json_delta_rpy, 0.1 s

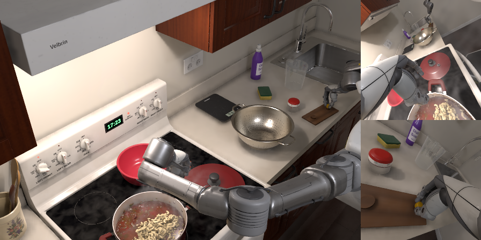R 476 -610 28, 0 0 -100, 85 -53 0, 11, tips 16 33 134, 26 59 135, 7 63 135, -11 43 67. L 515 484 245, 0 0 -100, -33 94 0, 56, tips 13 -15 134, 26 -87 135, 7 -87 135, -11 -43 71. Base. Camera -188 1194 1248, 56 -57 -60, -72 -69 -1

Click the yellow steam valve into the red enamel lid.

{"right": {"grip": 0.00, "middle": {"middle_x": -0.4, "middle_y": -0.9, "middle_z": -0.1}, "ring": {"ring_x": 0.0, "ring_y": 0.0, "ring_z": -1.7}}}
